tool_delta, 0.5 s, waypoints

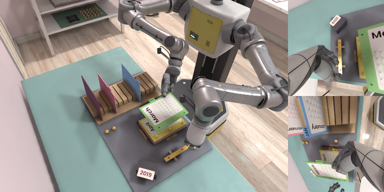R 96 729 652, -19 16 -97, -12 98 18, 0, tips 18 45 133, 18 57 135, 7 48 68, -11 46 60. L 203 759 471, 24 83 50, 34 -56 76, 32, tips 15 -27 134, 25 -75 135, 7 -75 135, -11 -44 71. Base. Camera 853, 0 75 67, 100 -1 0

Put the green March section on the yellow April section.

R491532510499507512500t505540476i509458471m500499500r500499501 L500500500500500500501t500500500i500500500m500499500r500500500 B500500500
